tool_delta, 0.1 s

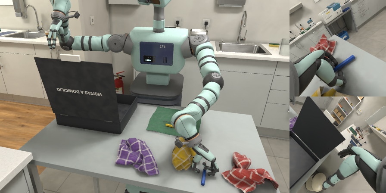R -411 232 1062, 0 100 0, -20 0 -98, 81, tips 13 -10 103, 18 89 104, 3 90 105. L 219 599 602, -8 97 -24, -95 0 31, 15, tips 14 -20 90, 14 -58 91, 5 -37 62. Base. Camera 598, 0 43 90, 100 -1 0

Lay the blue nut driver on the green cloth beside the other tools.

R500500500500500500500 L499500504500500500501t500499500i500500500m500500500
